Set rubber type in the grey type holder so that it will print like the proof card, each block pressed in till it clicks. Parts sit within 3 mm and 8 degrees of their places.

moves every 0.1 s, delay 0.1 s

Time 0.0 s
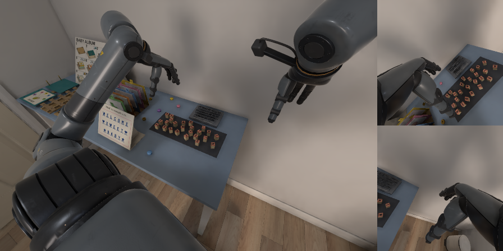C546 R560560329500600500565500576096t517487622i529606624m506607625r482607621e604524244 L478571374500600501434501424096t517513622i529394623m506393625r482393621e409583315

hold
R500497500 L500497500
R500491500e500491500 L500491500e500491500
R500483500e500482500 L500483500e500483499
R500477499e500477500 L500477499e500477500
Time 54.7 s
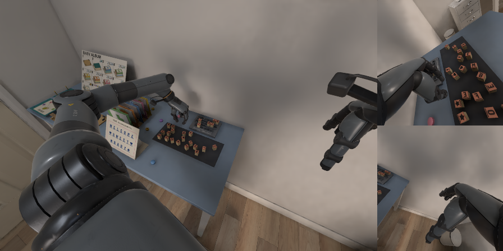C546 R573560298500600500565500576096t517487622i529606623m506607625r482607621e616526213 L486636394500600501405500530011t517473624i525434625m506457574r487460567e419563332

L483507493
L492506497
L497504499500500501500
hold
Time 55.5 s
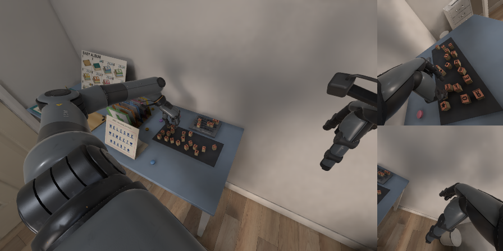C546 R573560298500600500565500576096t517487622i529606623m506607625r482607621e616526213 L479640391500600500405500532011t517473624i525434625m506457574r487460567e417562330

L502513498500502500500
L502514498
L501512499t500496500i500502500
L500508500t500494500i499505500
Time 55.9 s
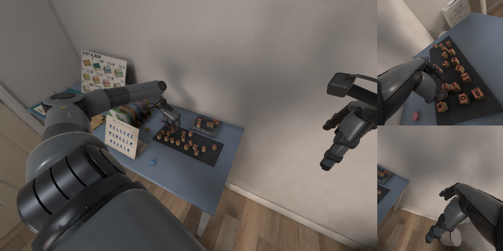C546 R573560298500600500565500576096t517487622i529606623m506607625r482607621e616526212 L480645391500600500406500534010t517473624i525435625m506457574r487460567e418566330

L500504500t500494500
Lt500498500
Lt501493498i500506498r500500499
Lt501487496i499512496m500500497r500500497
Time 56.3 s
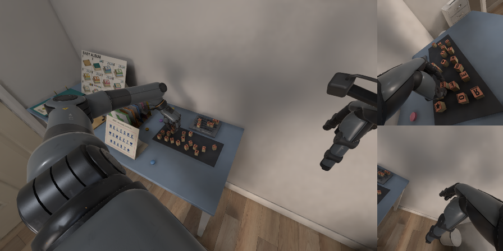C546 R573560298500600500565500576096t517487622i529606623m506607625r482607621e616526213 L480646391500600500406500534003t517468624i525439625m506457574r487460566e418567331

L500498500t502484495i499514495
L500491500t502487496m500500497r500500497
L500483500t503487496m500500497r500500497
L500477499t503488497i499512496m500500497r500500497
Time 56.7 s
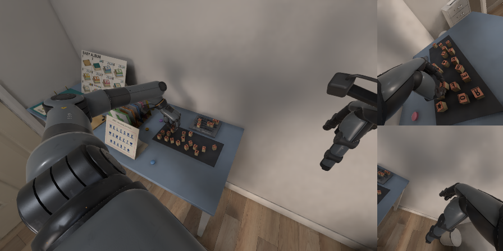C546 R573560298500600500565500576096t517487622i529606623m506607625r482607621e616526212 L480642391500600500406500534001t515466623i525440624m506456571r487460563e417564330

L501475500500499500500t503489497i499511496m500500497r500500497
L507480503500491500500t503490497i499510497m500500497r500500497e496484499
L514487506500481500500t503491497i499509497m500500497e495483497
L522494508500472500500t503492498i500508498m500500497r500499498e495484497
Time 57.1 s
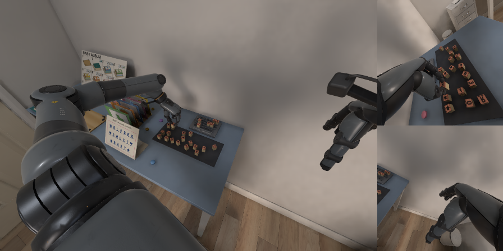C546 R573560298500600500565500576096t517487622i529606623m506607625r482607621e616526213 L483634392499600500402499520001t516466623i525440625m506456567r487460559e415558330

L526498509500466500500t502494498i499507497m500500497r500499498e498485499
L527500510500465500500i499507498m500499498
L526499510501466499500t502494499i500506498r500499499
L525500509501468499500t502492498i499508497
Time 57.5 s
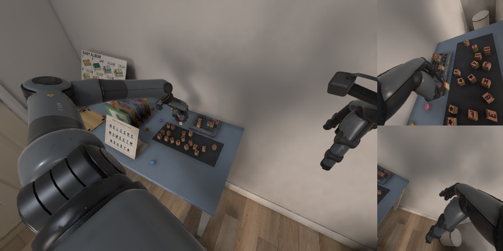C546 R573560298500600500565500576096t517487622i529606623m506607625r482607621e616525213 L494633396499600499405499470002t516466623i525440625m506456564r487458557e415552330

L525500508501470499500t502491498i499510497r500499500
Re500500500 L526500507501471500500i499509497e504522502
L527501508501468500500i499508497e508538503
L528501510501464500500t502492498e515543505
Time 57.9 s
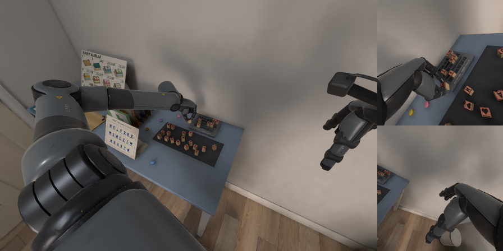C546 R573560298500600500565500576096t517487622i529606623m506607625r482607621e616526213 L505634399499600499428498430002t516466624i525440625m506455564r486457557e418561331

L530500511502462500500t502493498i499507498e526544509
L529500511502463500500e533541510
L526501509501469500500t502492498e535532510
L520504506501477501500e531522508
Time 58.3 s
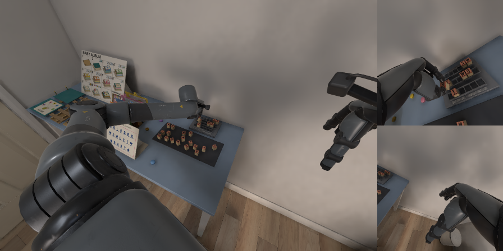C546 R573560298500600500565500576096t517487622i529606623m506607625r482607621e616526213 L516633404501600499473499404002t516466623i525440625m506455564r486457557e430577335

L513506504501487501500t502493498
L508506503t502494499i499506498
L504504501t502495499m500500501
L501502500i499505498r500500501
